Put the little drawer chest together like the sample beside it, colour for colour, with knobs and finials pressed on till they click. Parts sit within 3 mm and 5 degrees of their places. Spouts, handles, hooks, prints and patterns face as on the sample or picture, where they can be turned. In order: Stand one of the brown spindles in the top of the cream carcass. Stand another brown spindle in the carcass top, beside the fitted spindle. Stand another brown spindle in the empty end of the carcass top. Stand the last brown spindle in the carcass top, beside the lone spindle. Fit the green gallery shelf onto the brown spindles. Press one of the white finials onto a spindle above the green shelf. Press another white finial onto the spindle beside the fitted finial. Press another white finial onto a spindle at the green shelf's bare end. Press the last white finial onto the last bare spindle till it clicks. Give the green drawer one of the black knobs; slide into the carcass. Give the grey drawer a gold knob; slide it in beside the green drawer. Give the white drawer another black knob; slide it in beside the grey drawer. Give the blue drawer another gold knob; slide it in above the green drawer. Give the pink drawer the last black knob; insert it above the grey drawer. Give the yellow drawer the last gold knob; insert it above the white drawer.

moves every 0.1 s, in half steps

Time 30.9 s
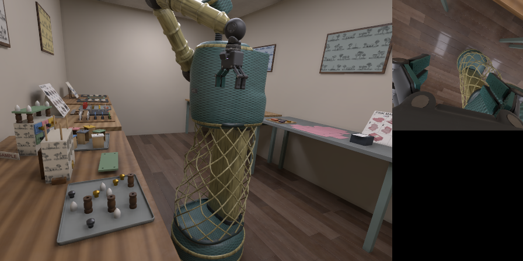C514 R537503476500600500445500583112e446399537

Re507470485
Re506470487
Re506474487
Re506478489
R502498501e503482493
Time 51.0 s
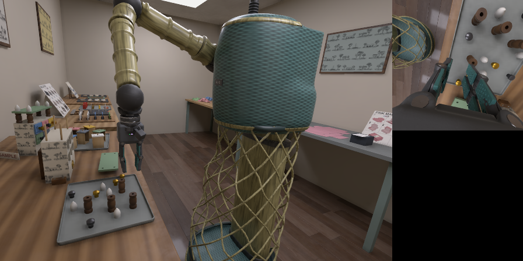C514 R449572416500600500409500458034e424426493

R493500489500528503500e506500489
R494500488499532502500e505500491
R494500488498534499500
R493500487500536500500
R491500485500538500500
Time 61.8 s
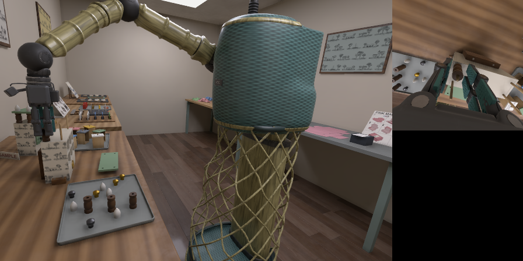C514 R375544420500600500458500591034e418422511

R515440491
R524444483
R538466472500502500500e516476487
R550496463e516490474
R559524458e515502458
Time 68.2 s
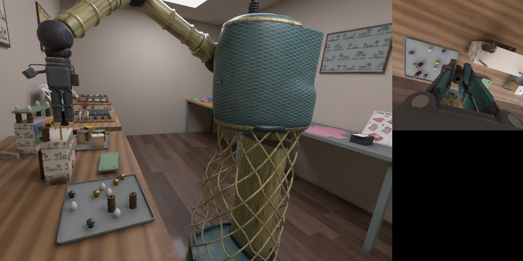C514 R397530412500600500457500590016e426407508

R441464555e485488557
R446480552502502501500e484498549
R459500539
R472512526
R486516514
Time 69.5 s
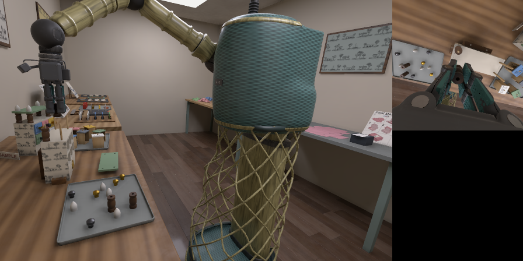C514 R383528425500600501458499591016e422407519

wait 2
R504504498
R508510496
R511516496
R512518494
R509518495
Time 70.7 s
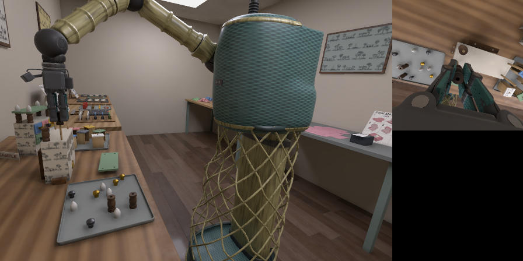C514 R386535424500600500458499591016e422410516

hold
hold
hold
hold
R501512498e493512502
R501524498e491518498
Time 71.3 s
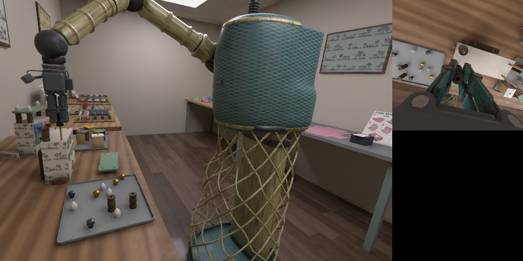C514 R386536424500600501458499591016e421411516

R500536500
R500540500
R501540498
R500536500
R500526500
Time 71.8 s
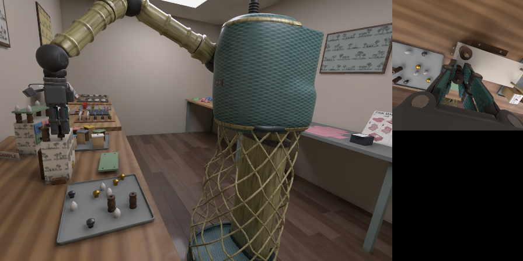C514 R386547424500600501458499591016e419417513

R500518500
hold
R502504501
hold
hold
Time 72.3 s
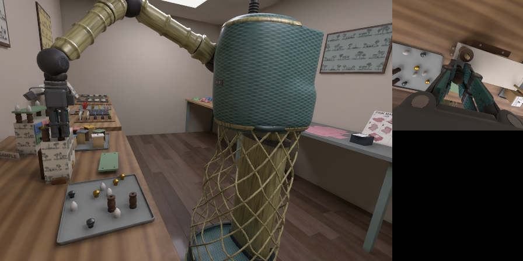C514 R385549424500600500458500591016e419418513

R500504500500500500518
hold
hold
hold
R503494500
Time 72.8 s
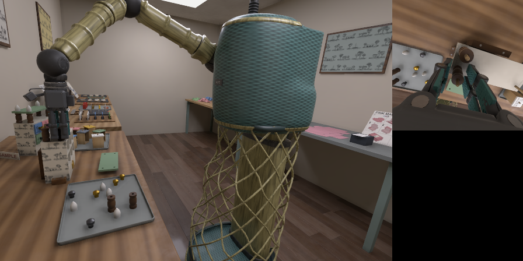C514 R385549424500600500458500591034e419418512

R503488500
R501474498e501490511
R501456498
R508442496500498500500
R520436491
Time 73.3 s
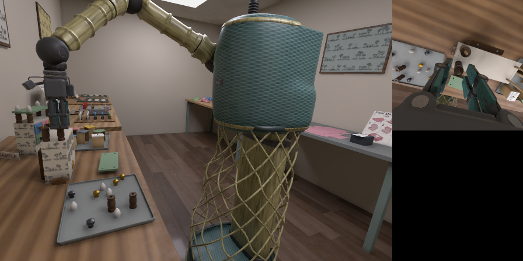C514 R386540424499600500457500591034e421413515

R538450482501496498500
R554472471501492498500e516480490
R566502466500488500500e513492477
R573528463500486500500e513502462
R578544463500486500500e512512453
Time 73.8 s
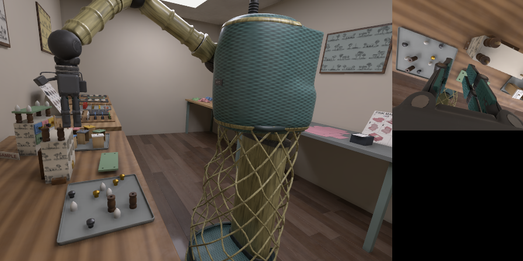C514 R401536416500600500450500587034e425408510

R578554463500484500500e513518449
R576558463500482500500e514522444
R577558464500480500500e515524443
R578554463500480500500e518524443
R581550460500478500500e519526441
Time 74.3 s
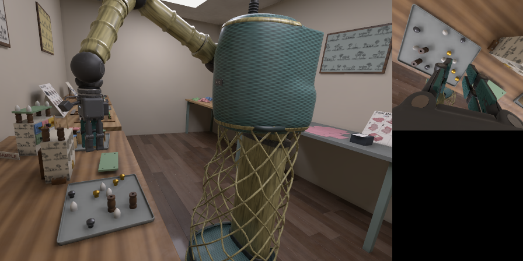C514 R424553405499600501434499575034e429414494

R581548460500476500500
R584542459500474500500
R587536459500472500500
R587532459500472500500e526526449
R582532461500474500500
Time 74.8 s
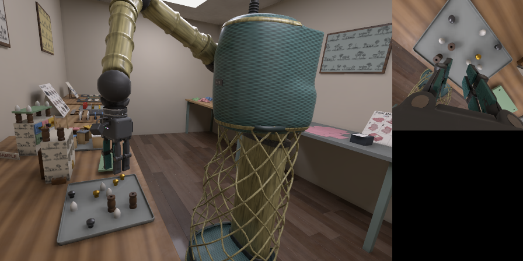C514 R447563393499600501417498556034e437420478

R574536465500476497500
R558540472500482497500
R539540480498488499500
R522532489
R508522496498498499500
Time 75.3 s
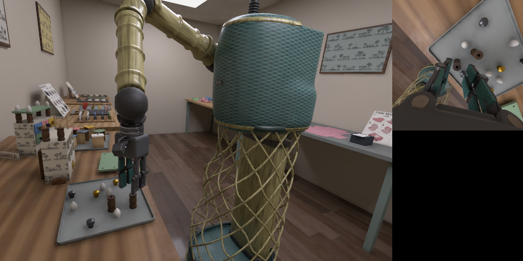C514 R459573387500600501411500546034e442428468

R503512500
hold
hold
R500500500
Re496504502
hold
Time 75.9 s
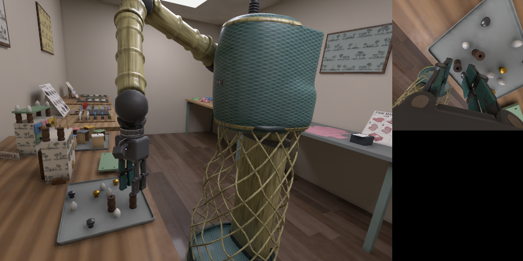C514 R459574387500600500411500546034e441430468

hold
hold
R501500498500496500500
R500500500500494500500
R500500500500490500500
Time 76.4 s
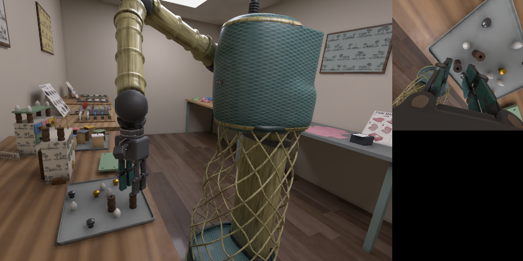C514 R459574387500600500410500543034e441430468

R502500501500484500500
R502500501500478500500
R500498500500474500500e488510508
R500498500500476500500
R500500500500480500500
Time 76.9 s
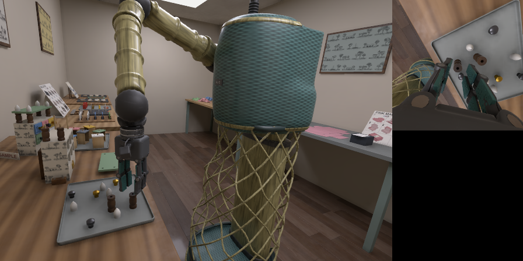C514 R459574387500600500403500523034e439432469

R500500500500486500500
hold
R500500500500498500500
hold
hold
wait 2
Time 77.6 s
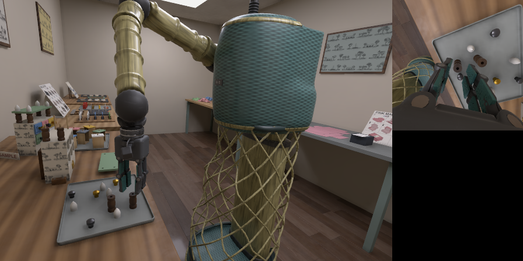C514 R459574387500600500402500518034e438432470

R502508501
R500518500
R501530498
R501536498e499530489
R500536500e499526492
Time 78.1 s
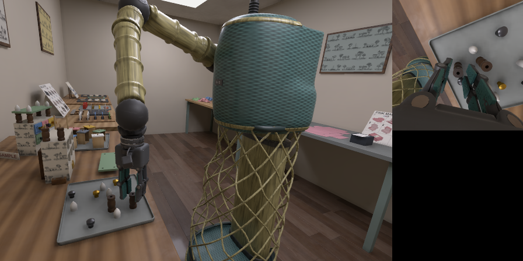C514 R459581387500600500402500518034e438437468

R500532500e502520491
R500524500e501518493
R500514500e501510496
R500506500e501502498
Re501500498
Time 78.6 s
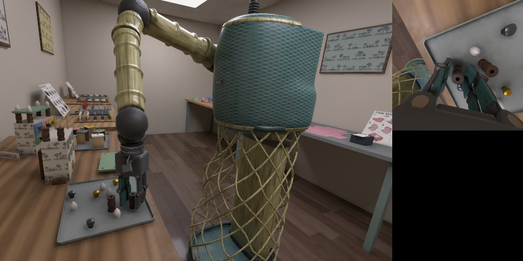C514 R459586387500600500402500518034e439441466

hold
hold
hold
R500500500500500500466
hold
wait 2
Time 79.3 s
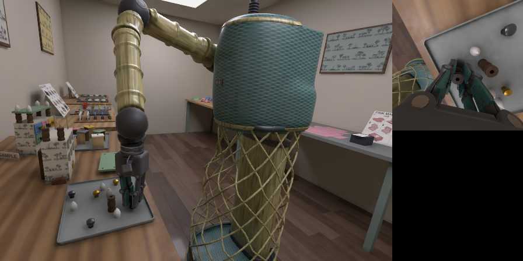C514 R459586387500600500402500518016e439441466

hold
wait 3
R502492501
R502482501
R499464502e496478512
R498446503e494464521
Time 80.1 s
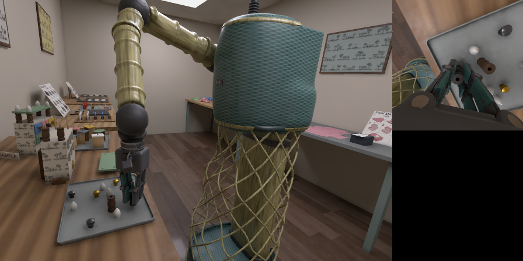C514 R459583387500600500402500518016e438438467

R491428508500502500500e493446531
R483416515500506500500e490438541
R473410524500508500500e484438552
R465412534501510498500e481440559
R455418541501512498500e479444565
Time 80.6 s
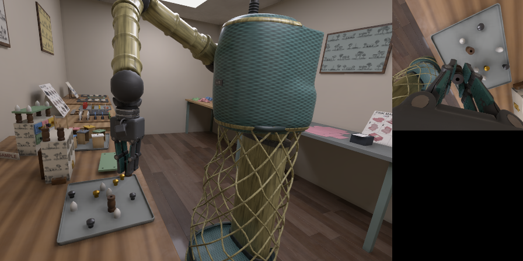C514 R455562391500600499403500523016e436421479

R448426546501514498500e478448569
R442434551500516500500e477454574
R436440554500516500500
R431446557501516498500
R428454561503518500500e480470573
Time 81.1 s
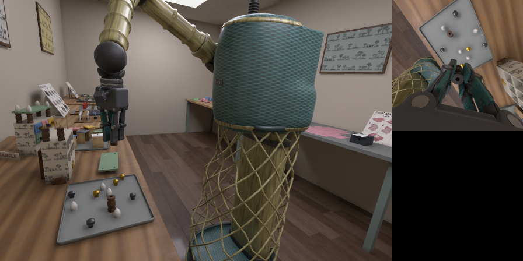C514 R437542407501600499407501537016e430408500

R427460562503518500500e478476575
R427462559500518500500e483478573
R426464561500518500500e484480572
R424466562500518500500e485484570
R424462560502520501500e489484568
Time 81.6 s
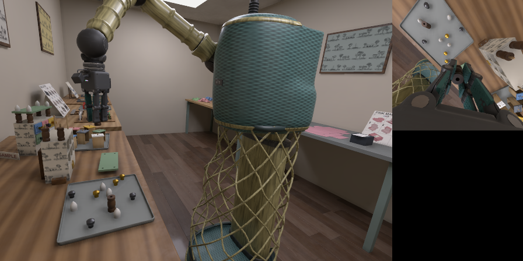C514 R417531424501600499415501553016e425403520

R423464558503522500500
R421464557503522500500
R419464553500524500500e495490557
R418468552502526501500e494496552
R414472549502528501500e493500543
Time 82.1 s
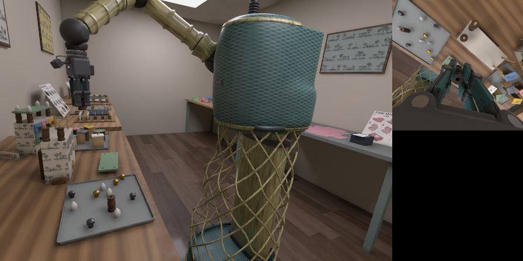C514 R397523438501600499427501569016e423400537

R410478546502530501500e494502533
R409486543502530501500e492508527
R409494540500528503500e489514520
R407500536500526503500e487520513
R414512534500520503500
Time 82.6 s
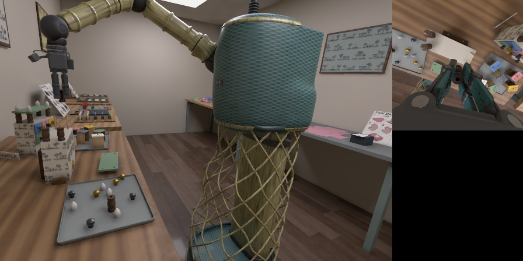C514 R370519452501600500451500587016e420404544

R426524528500516503500
R447530519500510503500
R467532512502506501500
R484528507
R493518502
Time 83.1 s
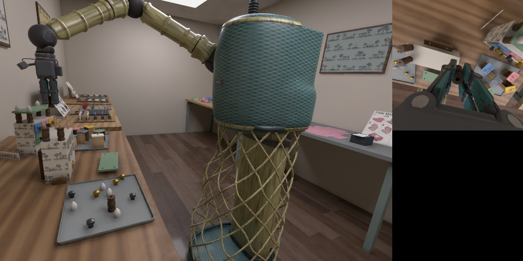C514 R357526457500600501459499591016e416411543

R500508500
hold
hold
hold
R501500498
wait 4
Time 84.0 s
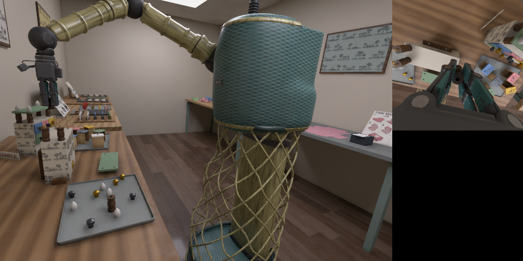C514 R356528457500600501459499591016e416411543

R504504498
R507512498
R511518496e496508505
R514520496e496508502
R510518498
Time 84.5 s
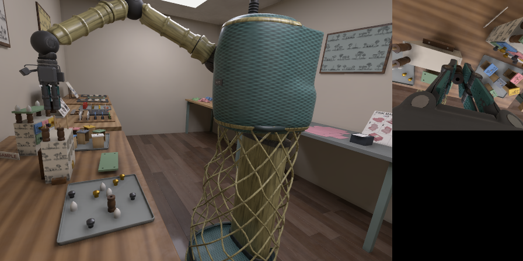C514 R359532457500600501459499591016e415412542

R504514498
R502514497
R501514498
R500512500
R500510500
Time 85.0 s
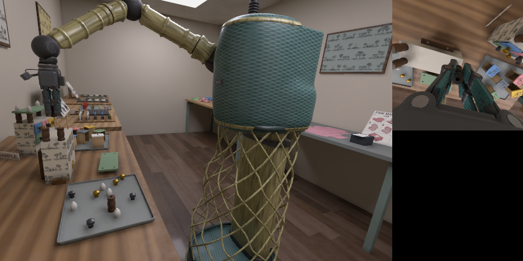C514 R359535456500600501459499591016e414414541

hold
hold
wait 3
R502498501
hold
hold
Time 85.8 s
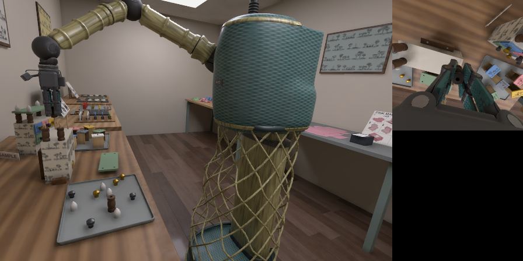C514 R359536457500600501459499591016e414414541

hold
hold
R501510498
R501522498
R500534500
R500542500
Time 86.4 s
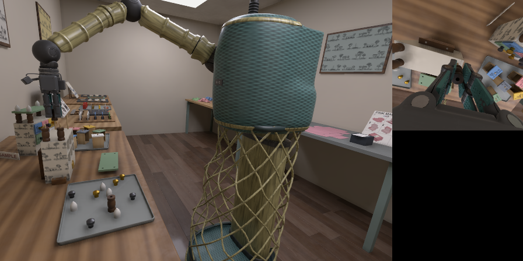C514 R359539456500600501459499591016e414416540

R500542500e490526497
R502536501
R502526501
R503518500
R501508498
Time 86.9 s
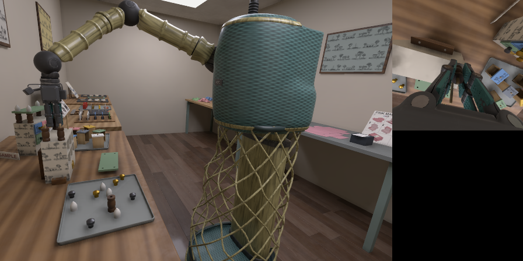C514 R359549457500600501459499591016e412421538

hold
hold
R500502500498500499518
hold
hold
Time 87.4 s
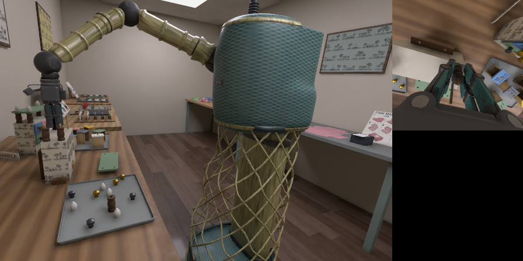C514 R359549457501600500459500591032e411422539

hold
R501494498
R501488498
R501472498
R503454500
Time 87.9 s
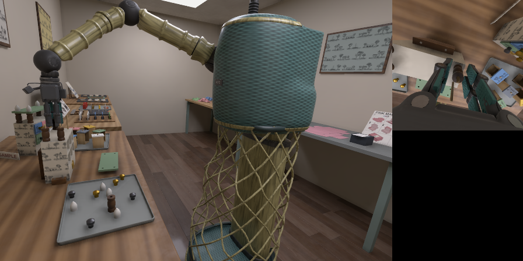C514 R359546456500600500459500591034e412420539

R507436498502498501500
R515422491502494501500e517460517
R526420480500488500500
R541430471500482500500
R551446462500476500500
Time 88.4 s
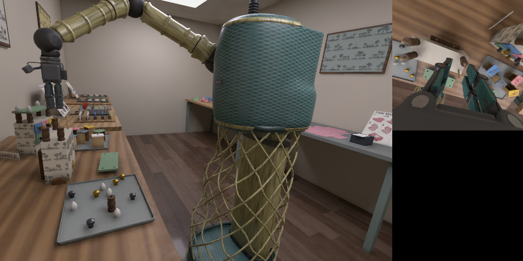C514 R363529454499600500453500588034e417409542

R562464455501470498500
R567480451501466498500e507488485
R567494451500464500500
R564500452498464499500
R566502453500464497500
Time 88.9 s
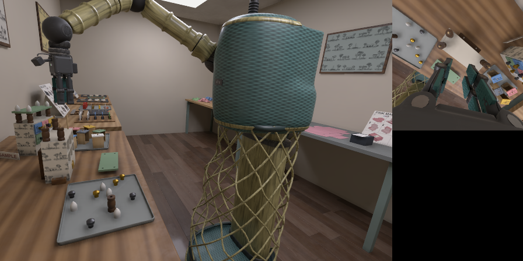C514 R380522441499600500428499570034e420405536

R566504453500464500500e504504473
R568508450500464500500e502508468
R567512448500464500500e502510463
R569516445501464498500
R572524442501464498500
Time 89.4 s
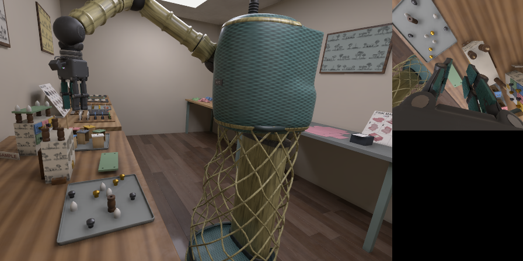C514 R398524427499600500409499541034e421406526

R573528441500464500500
R573536441500464500500e503526446
R569542443500464497500
R563550443500464497500
R561552443500464500500
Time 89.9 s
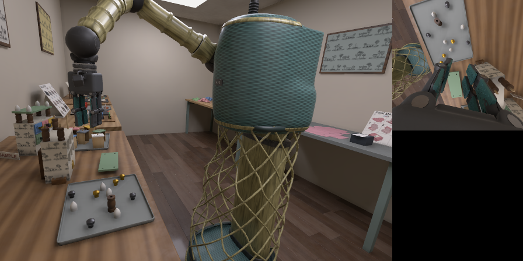C514 R419535410500600501400500505034e422413510

R559552445500464500500e503542441
R554550448498464499500e501548447
R549552452498462499500e504546450
R545552454498464499500e507546449
R546552452500464500500e510546449
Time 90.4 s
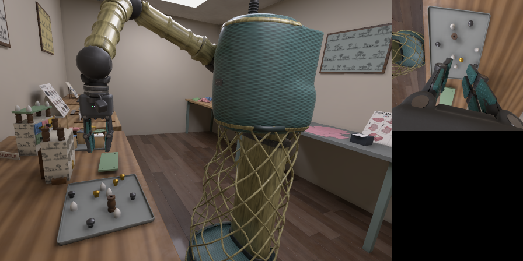C514 R433549395500600501405500470034e424425494

R549556452500464500500e511552448
R542562457497468500500e512552450
R536568462497474500500e512556453
R528566468500480500500e511554460
R520560478500484500500e509550466
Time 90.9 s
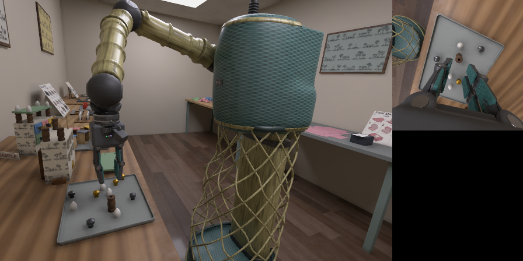C514 R444567384500600501417501445034e427441480

R513544487497490500500
R507528495
R503514500
R500504500500500500500
hold
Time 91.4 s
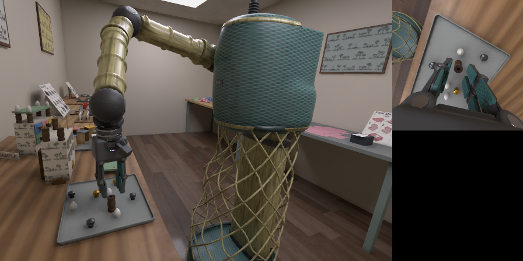C514 R445574382500600500419500441034e428446477

hold
hold
hold
R500508500
R500518500
R500530500
